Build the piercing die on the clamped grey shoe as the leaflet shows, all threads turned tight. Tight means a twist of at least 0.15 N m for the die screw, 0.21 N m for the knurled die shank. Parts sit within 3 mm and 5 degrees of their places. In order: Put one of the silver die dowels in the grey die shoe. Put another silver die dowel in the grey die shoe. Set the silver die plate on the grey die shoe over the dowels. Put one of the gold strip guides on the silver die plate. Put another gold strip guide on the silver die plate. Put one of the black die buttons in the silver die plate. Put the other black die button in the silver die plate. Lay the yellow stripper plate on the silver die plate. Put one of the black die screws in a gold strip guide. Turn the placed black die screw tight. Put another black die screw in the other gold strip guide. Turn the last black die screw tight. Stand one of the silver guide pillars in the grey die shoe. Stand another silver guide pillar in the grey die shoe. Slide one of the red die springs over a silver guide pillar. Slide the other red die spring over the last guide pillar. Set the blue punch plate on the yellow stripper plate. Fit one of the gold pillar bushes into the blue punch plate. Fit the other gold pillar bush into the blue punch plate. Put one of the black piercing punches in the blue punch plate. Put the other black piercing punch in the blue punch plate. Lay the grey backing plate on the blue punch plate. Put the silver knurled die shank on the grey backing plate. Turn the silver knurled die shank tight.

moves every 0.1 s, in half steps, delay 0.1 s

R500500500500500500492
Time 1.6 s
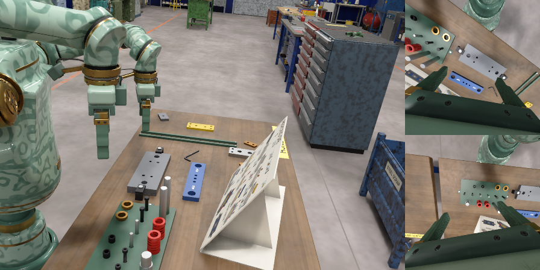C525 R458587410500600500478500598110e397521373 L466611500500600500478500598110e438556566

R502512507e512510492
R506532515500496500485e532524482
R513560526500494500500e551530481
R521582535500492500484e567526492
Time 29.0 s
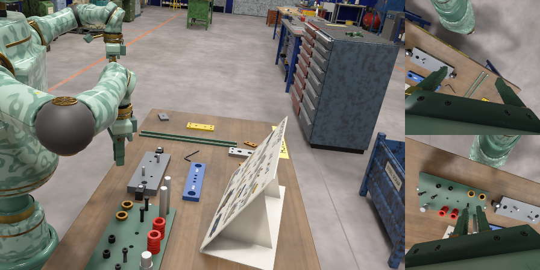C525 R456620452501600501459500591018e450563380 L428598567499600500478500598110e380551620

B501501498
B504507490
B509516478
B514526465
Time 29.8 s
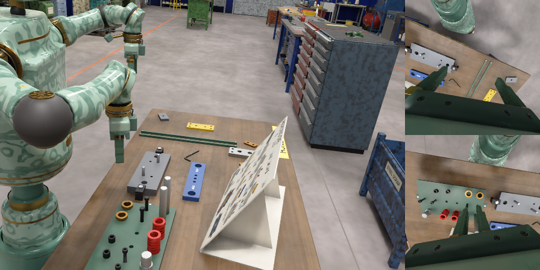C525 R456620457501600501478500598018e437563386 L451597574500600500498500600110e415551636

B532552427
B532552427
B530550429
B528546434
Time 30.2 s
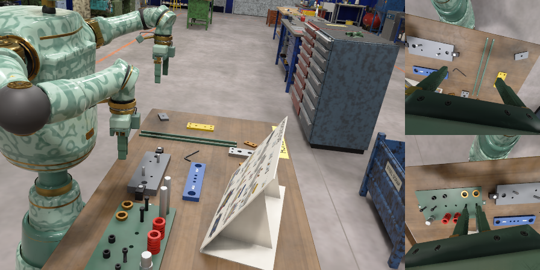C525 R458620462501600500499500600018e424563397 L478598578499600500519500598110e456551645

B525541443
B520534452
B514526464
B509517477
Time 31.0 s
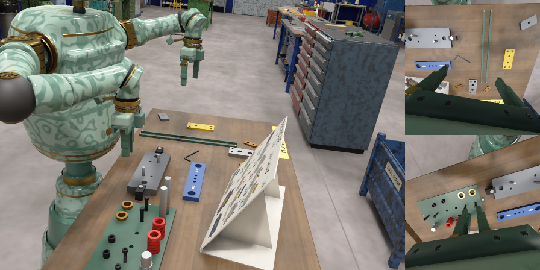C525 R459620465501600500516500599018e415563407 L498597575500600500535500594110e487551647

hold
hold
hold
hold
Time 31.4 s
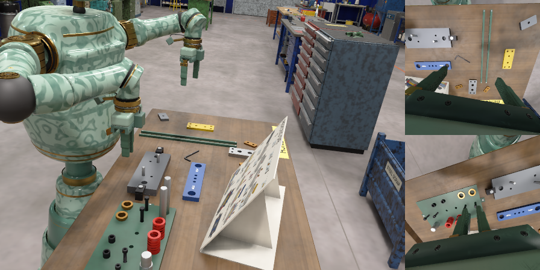C525 R459620465501600500516500599018e415563407 L498597576500600500535500594110e487551647

L514514498500498500500
L534532496500498500493
L553550494500496500500
L567562492500494500495
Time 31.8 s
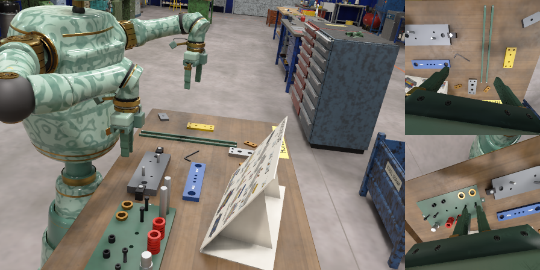C525 R459620465501600500516500599018e415563407 L505604575499600500533500594103e489554645

L573568492498492499500
L576570491498494499495
L577570492498494499500
L577570492500492497496
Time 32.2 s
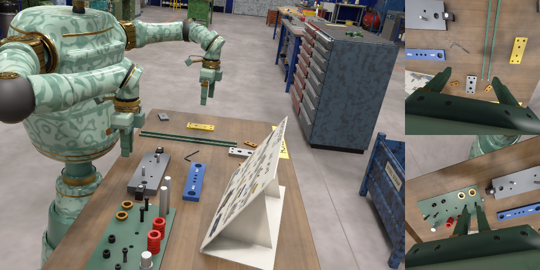C525 R459620465501600500516500599018e415563407 L519617574499600500529500596093e493559642

L576570491500492497500
L577570490500494497495
L577570490497494498500
L576570491497494498495
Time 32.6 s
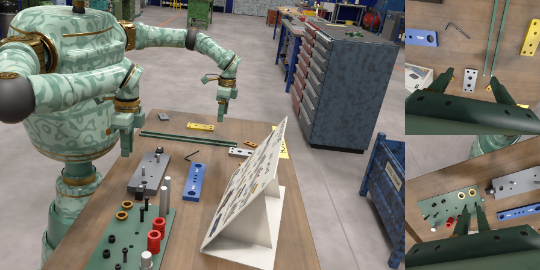C525 R459620465501600500516500599018e415563407 L537634572499600500524500597084e499569632

L576570491500492497500
L576570491500492497495
L571574490500494497500
L565574492500494497500
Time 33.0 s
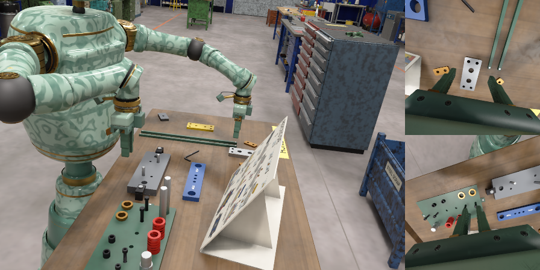C525 R459620465501600500516500599018e415563407 L553650570499600500519500598074e503577619

L543564494
L524552496
L508528499498500496500
hold
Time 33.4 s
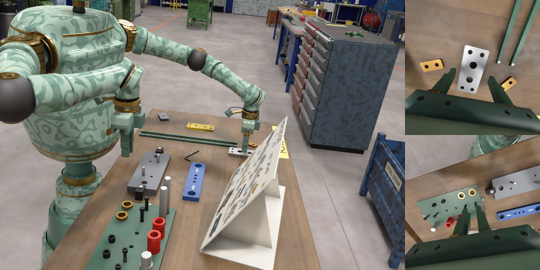C525 R459620465501600500516500599018e415563407 L559661569499600500517500599074e504584611

L500498500
hold
hold
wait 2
L502514497
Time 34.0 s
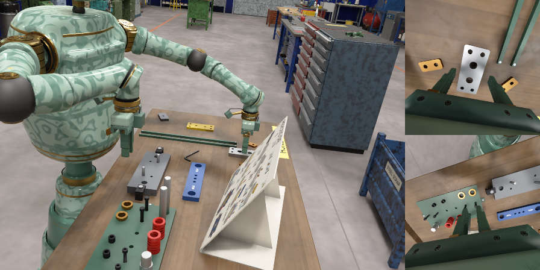C525 R459620465501600500516500599018e415563407 L559661569500600500517500599074e504584611

L503528492
L502534494
L500532500
L498518499
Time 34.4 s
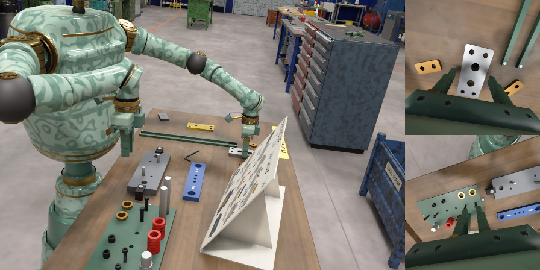C525 R459620465501600500516500599018e415563407 L560667568500600500517500598074e504587607

L497506500
hold
hold
hold
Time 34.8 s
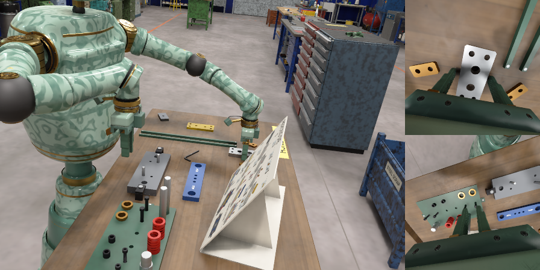C525 R459620465501600500516500599018e415563407 L559669568500600500517500598074e504588607

L500498500500500500460
L500498500500500500460
L500498500500500500460
L500498500500500500490
L500498500500500500490
L500498500500500500490
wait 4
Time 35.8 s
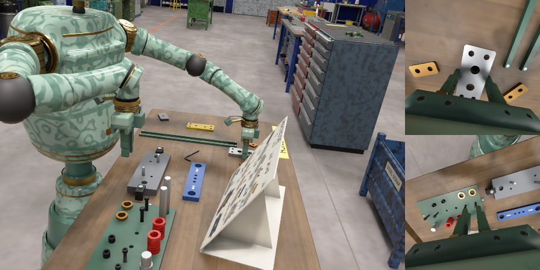C525 R459620465501600500516500599018e415563407 L559669568500600500517500598056e504588607

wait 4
L489478494
L479462488500502500500
L468460480500508500500
L458466472500518500500e502480520
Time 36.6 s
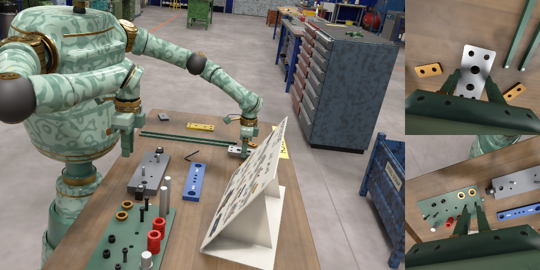C525 R460620465501600500516500599018e415563407 L557665567500600500518500598056e504585611

L460474471500528500500e502484514
L463480473500534500500e500490510
L455484470500536500500e499494507
L444482461500536500500e501494506
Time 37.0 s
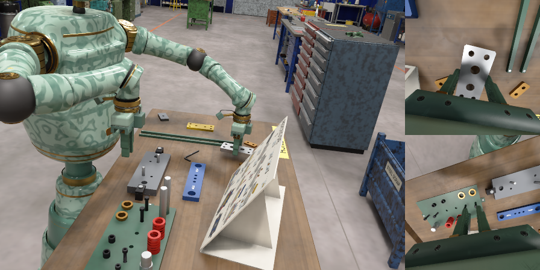C525 R460620465501600500516500599018e415563407 L548661561500600501539499592056e504583614

L435484456500536500500e500496503
L435484456499536502500e501496498
L435484456499536502500e502496494
L435484456500536500500e503498490
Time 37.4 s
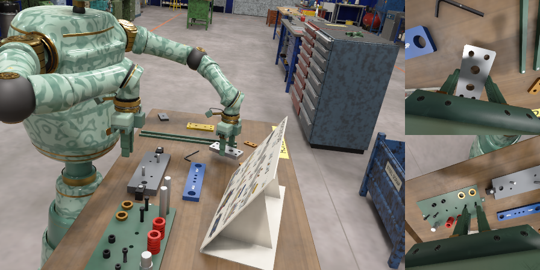C525 R460620465501600500516500599018e415563407 L535659552500600500562500579056e504583613

L435482456500536500500e504498485
L436484455500536500500e506498479
L437484458500536500500e506498479
L437484458500536500500e506500477
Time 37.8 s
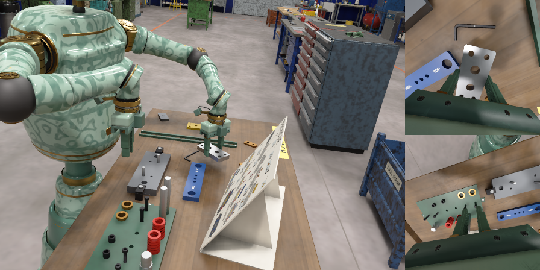C525 R459620465501600500516500599018e415563407 L522656542500600500581500559056e505583610

L437484458500536500500e505500474
L435484456500536500500e505500468
L437484458499536502500e505498465
L437484458499536502500e505498461
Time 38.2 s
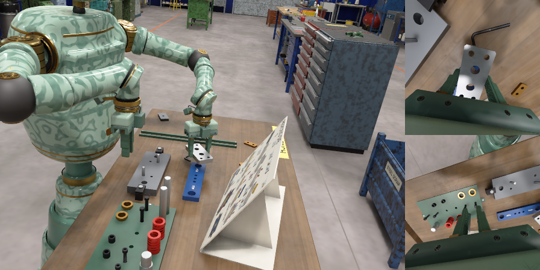C525 R460620465501600500516500599018e415563407 L510654534500600500592500539056e506583605

L437484458500536500500e504500457
L435484456500536500500e503500454
L437484458498536499500e502500453
L440486460498534499500e500500452
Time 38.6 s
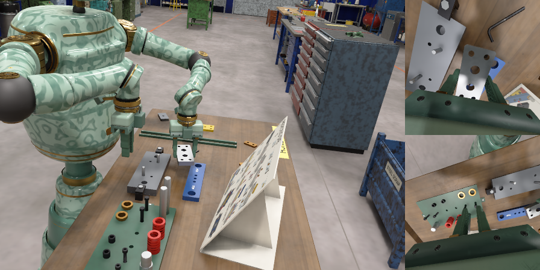C525 R460620465501600500516500599018e416563407 L495652524500600499600500509056e506584593

L449486467500528500500e498498458
L463488476500520500500e498498468
L480492487500510500500e500498484
Le501498496
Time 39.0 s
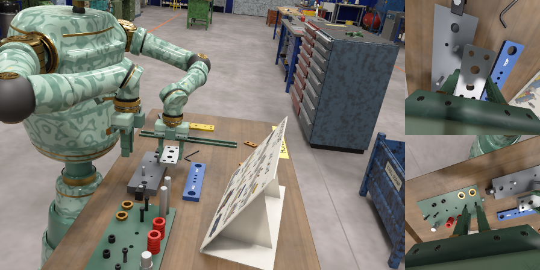C525 R459620465501600500516500599018e415563407 L486650517500600499600500490056e506584586

hold
hold
L499494502
hold
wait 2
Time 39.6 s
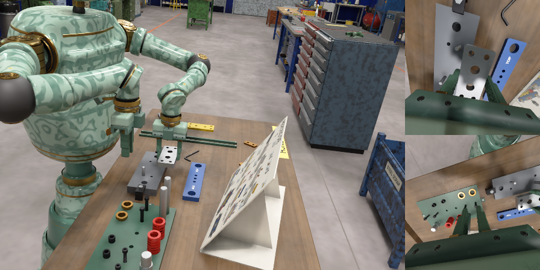C525 R460620465501600500516500599018e415563407 L485650517500600499599500490056e506584586

hold
L476494501
L452494503499502502500
L432496505
L429498505
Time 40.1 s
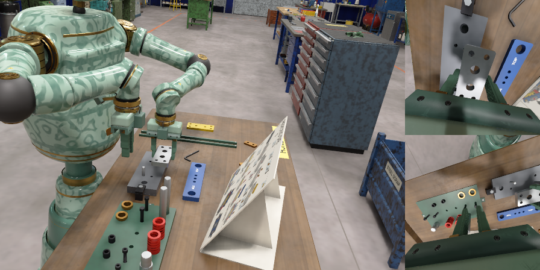C525 R459620465501600500516500599018e415563407 L477650517500600499599500489056e506584584

L449506503502502501500
L476514501
L492510501
hold
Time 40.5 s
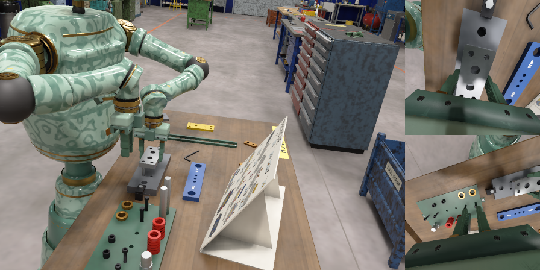C525 R460620465501600500516500599018e415563407 L470653518499600499599501488056e505586581

L499494502
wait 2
L500496500
L500500500
L500502500
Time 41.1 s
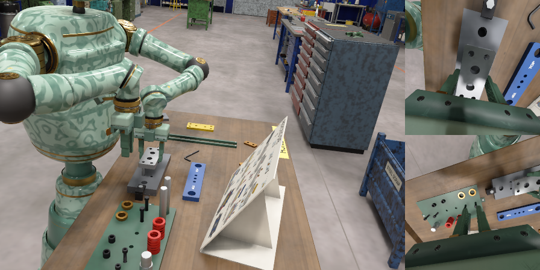C525 R459620465501600500516500599018e415563407 L470653518499600499599501488056e504587581

L499504502
L499506502
L499506502
L498506499
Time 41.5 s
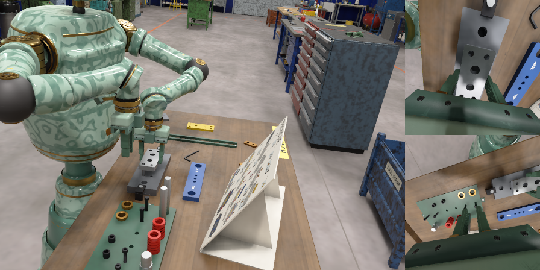C525 R459620465501600500516500599018e415563407 L470655518499600499599501488056e504588581

L498506499
L500504500
L499504502
L499506502
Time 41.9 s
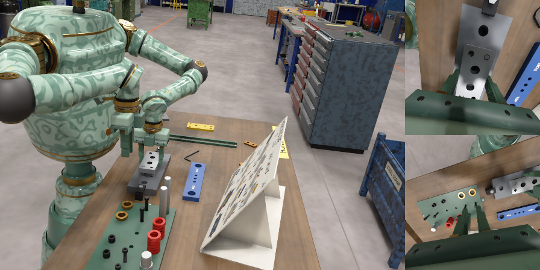C525 R459620465501600500516500599018e415563407 L470658518499600499599501488056e503590581

L499506502
L500506500
L500506500
L497506500
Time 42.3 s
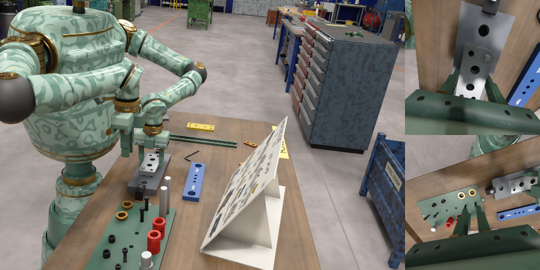C525 R459620465501600500516500599018e415563407 L470660518499600499599501488056e503591582

L499506502
L500506500
L500506500
L499508502
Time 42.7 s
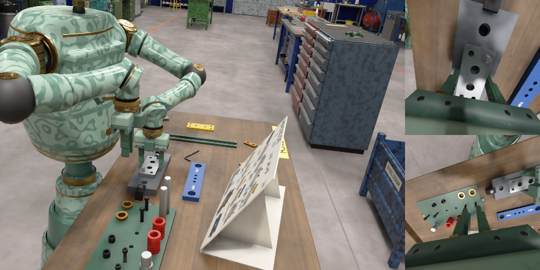C525 R459620465501600500516500599018e415563407 L470662518499600499599501488056e502592582

L500494500
hold
hold
hold
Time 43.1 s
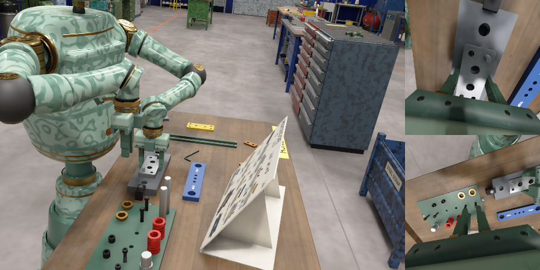C525 R459620465501600500516500599018e415563407 L470662518499600499599501489056e502592582

hold
hold
L499500502500500500510
hold
hold
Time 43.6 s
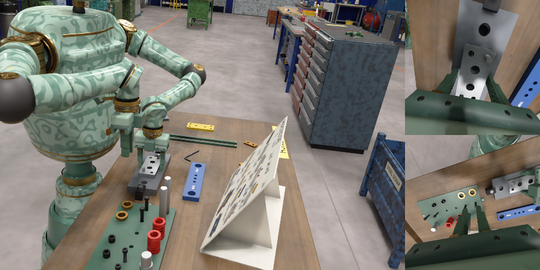C525 R459620465501600500516500599018e415563407 L470662518499600499599501489066e502592582

hold
hold
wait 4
L500480500
L503462502
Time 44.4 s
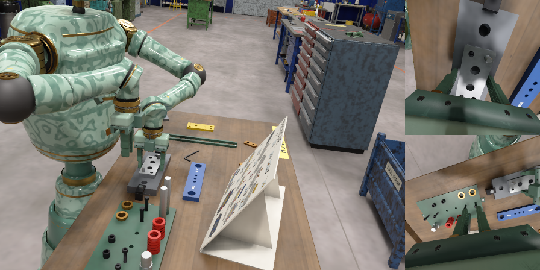C525 R459620465501600500516500599018e415563407 L470662518499600499599501488066e503591582

L528456510500498500500
L556464516500496500495
L581478523500492500500
L597494529500486500497
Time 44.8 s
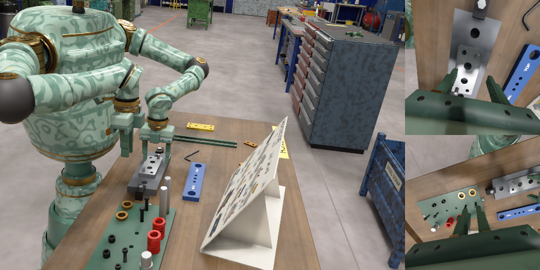C525 R459620465501600500516500599018e415563407 L478654520499600499600501490061e506585588

L602502529500486500500
L600504531501488498500
L600504531501488498500
L602504529498488499495
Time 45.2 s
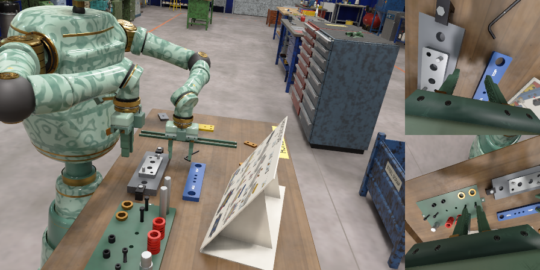C525 R459620465501600500516500599018e415563407 L500654527499600500600501500058e506583598

L602504529498488499500
L603504531501488498497
L602504529501488498500
L602504529500488497500
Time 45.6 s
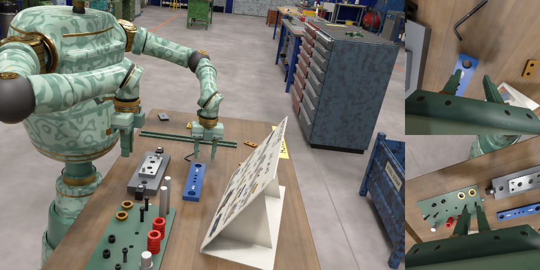C525 R459620465501600500516500599018e415563407 L520655533499600500600501508050e506583602

L602504529500488497500
L602504529500488497494
L600510528500488497500
L594516526500488497500
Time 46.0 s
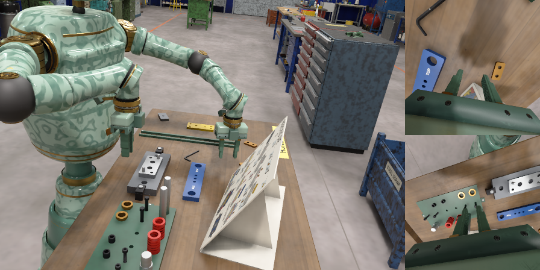C525 R459620465501600500516500599018e415563407 L541656539499600500599501517044e506584600

L566528517
L537536509
L515524504501498498500
L503508500
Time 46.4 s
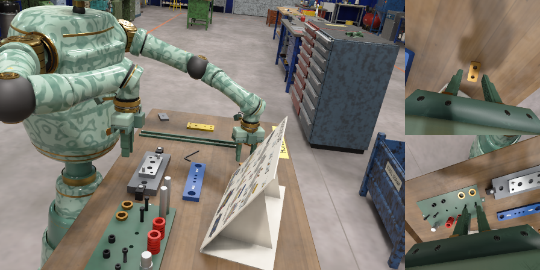C525 R459620465501600500516500599018e415563407 L556662544500600499598501522044e505587591

hold
hold
hold
hold
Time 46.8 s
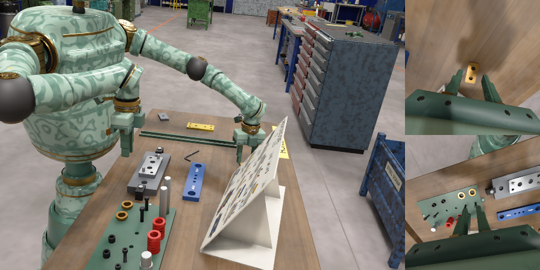C525 R459620465501600500516500599018e415563407 L557663544500600500597500523044e505587590

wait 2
L500510497
L499520494
L498524496
L500522497
